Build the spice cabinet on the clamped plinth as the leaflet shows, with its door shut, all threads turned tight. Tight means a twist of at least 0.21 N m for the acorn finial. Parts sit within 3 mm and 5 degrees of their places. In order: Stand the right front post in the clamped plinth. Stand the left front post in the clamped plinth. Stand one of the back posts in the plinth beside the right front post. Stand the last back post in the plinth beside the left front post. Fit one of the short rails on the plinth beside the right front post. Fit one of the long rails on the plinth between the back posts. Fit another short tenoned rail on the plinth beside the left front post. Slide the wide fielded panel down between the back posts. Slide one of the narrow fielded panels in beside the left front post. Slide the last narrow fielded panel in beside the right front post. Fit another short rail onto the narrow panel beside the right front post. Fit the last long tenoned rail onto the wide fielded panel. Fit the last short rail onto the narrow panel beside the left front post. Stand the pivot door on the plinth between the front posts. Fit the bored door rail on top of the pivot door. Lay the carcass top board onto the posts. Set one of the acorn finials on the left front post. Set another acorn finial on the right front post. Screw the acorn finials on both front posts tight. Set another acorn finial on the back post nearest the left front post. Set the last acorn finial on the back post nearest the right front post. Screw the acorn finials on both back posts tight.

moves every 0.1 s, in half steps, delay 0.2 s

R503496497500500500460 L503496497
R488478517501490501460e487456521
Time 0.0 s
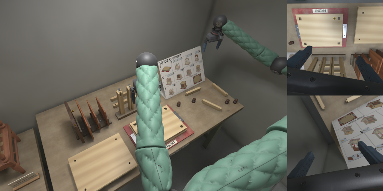C548 R632683532500600500405500469110e735676475 L507662387500600500405500469110e522632263

R468448544503476500460e479394548
R455424565503468500460e467350559
R452422568503466500473e451358541
R452420568504466502500e427384519
R449418568504464502500e409394503
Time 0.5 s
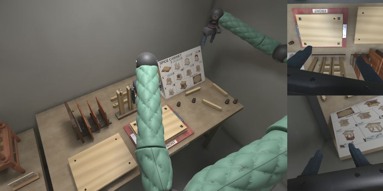C548 R624673542501600501412501453057e732658483 L507662387500600500405500469110e522632263

R450420567504464502500e403394493
R449420568504464502500
R465442547504474502500
R485472519
hold
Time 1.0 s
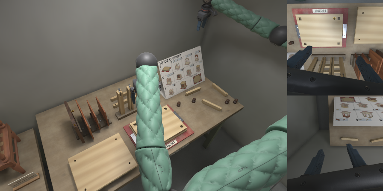C548 R609652561499600504432502426056e710625484 L506662387500600500405500469110e522632263

hold
hold
hold
R502496496
hold
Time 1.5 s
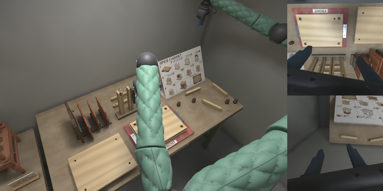C548 R610652562499600505433503426056e710624484 L507662387500600500405500469110e522632263

hold
R506494497
R506492497
R504494496
hold
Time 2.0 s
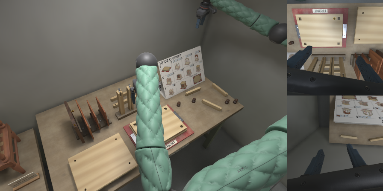C548 R609651562499600505433503426056e710624484 L507662387500600500405500469110e522632263

hold
hold
B500501500
B500504501
B500508502
B500512503
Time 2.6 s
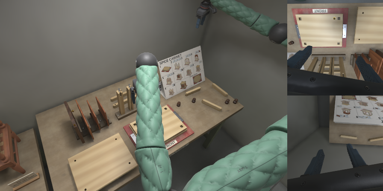C548 R609651561499600505433503426056e709624484 L506662386500600500405500468110e522632263

B499516504
B499519505
B499523506
B500526508
L503496500 B499528508
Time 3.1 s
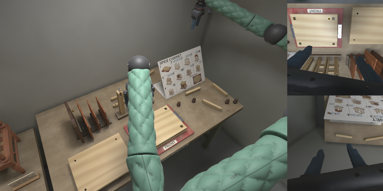C548 R598651557499600505434503425056e701624482 L498662381500600500406500467110e516632258

B499532509
B499535509
B499537510
B499540511
B499542512
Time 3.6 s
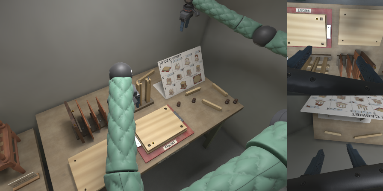C548 R572651547498600505437503422056e676624474 L478662367500600500407500464110e500632244

B498544512
B498545512
B499545512
B499546513
B498548513
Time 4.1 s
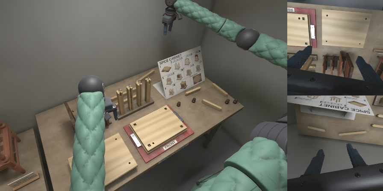C548 R540651532498600505441503420056e648624465 L454662348500600500409500460110e482632227

B498547513
B499546513
B499547513
B498547512
B498545512
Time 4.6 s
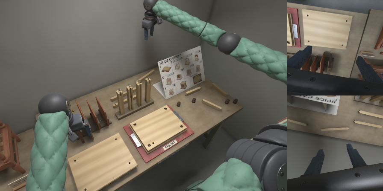C548 R510651517498600505444503417056e623624455 L432662329500600500410500456110e467632211

B499544512
B499542512
B499539511
B499537510
B499534509
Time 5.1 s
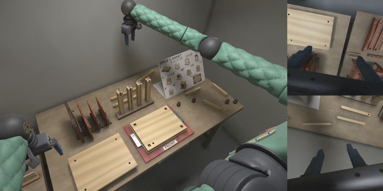C548 R476651498498600505448503414056e590624441 L408662307500600500413500451110e447632188

B499532509
B499530508
B499526507
B499523506
B499519505
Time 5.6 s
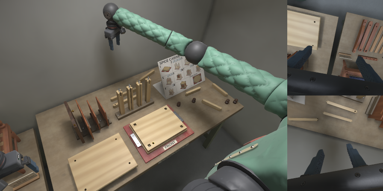C548 R456651485498600505451503413056e571624431 L393662292500600500414500449110e435632174

B500515504
B500512504
B500509503
hold
hold
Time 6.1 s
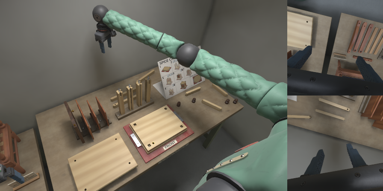C548 R446651479497600505452503412056e563624427 L387662284500600500415500447110e431632169

hold
hold
hold
hold
R502496496 E498500
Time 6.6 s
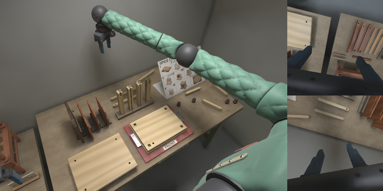C548 R446651478497600505452503412056e561624426 L386662284500600500415500447110e430632167

E481497
E453491
E422485
E405482
E409483
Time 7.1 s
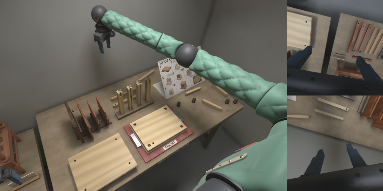C548 R446651478498600505452503412056e562624426 L386662284500600500415500447110e430632168

E435488
hold
hold
hold
hold
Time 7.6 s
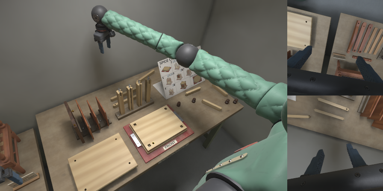C548 R446651478498600505452503412056e562624426 L386662284500600500415500447110e430632168

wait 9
L506492499
L507492497
hold
hold
hold
